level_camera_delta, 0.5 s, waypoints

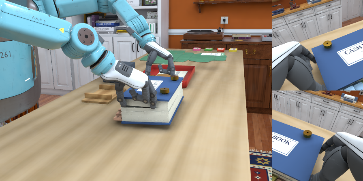R -1 238 724, 13 89 44, 95 3 -32, 41, tips 8 10 124, 12 89 125, 6 44 72. L 75 235 976, -14 89 -43, -96 -2 26, 43, tips 8 -7 124, 12 -88 125, 6 -44 73. Base. Camera 309, -1 27 96, 100 2 0

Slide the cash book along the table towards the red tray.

R502492511502497498499t507499500i503497501m500500500 L495492490497503499499t507500501i503504501m500500501 B500522499
